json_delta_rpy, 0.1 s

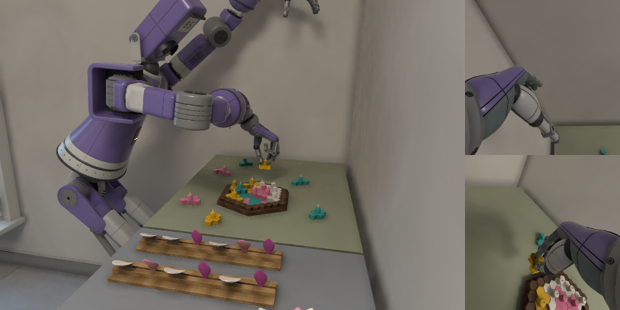R 522 -63 895, 1 1 -100, 98 20 1, 8, tips 15 33 124, 24 56 126, 7 56 125, -11 42 60. L 634 136 1400, 22 -21 -95, -96 -22 -18, 96, tips 15 12 123, 21 -106 124, 4 -106 125, -13 -107 122. Base. Camera 507 -1271 1251, -8 96 -27, 100 9 1

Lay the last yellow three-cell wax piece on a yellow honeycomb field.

{"right": {"position": {"x": -11.3, "y": -19.7, "z": -0.1}, "rotation": {"roll": 0.0, "pitch": -0.1, "yaw": -4.4}, "grip": 0.00}}
